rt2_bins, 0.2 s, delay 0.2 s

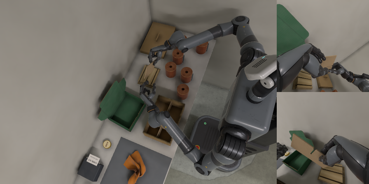R 609 -161 241, 6 75 -66, 100 0 8, 0, tips 17 38 123, 24 52 125, 6 52 124, -13 42 57. L 558 0 279, 3 -100 2, -100 -4 -6, 26, tips 17 -25 123, 25 -68 125, 6 -68 125, -13 -40 66. Base. Camera 255 445 1468, 27 -29 -92, -91 -39 -14

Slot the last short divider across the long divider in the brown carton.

0 122 134 134 156 128 128 255 128 128 128 128 128 128 128 128 129 128 129 127 128 128 128 128 128 128 186 128 128 128 128 128 128 128 128 128 128 128 128 128 128 128
